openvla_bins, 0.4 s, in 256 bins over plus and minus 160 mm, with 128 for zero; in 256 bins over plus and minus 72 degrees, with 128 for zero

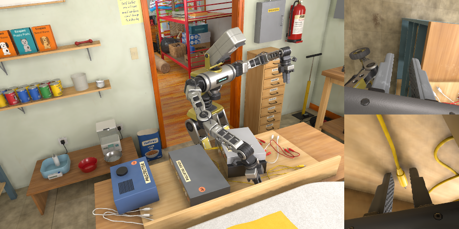R 428 344 1130, 44 84 33, 40 -51 76, 24. L 804 -234 1617, 24 90 37, 18 33 -93, 24. Base. Camera 897, -10 -88 -47

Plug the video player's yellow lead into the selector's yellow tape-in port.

128 124 126 128 128 128 1 128 128 128 128 128 128 57 128 128 128
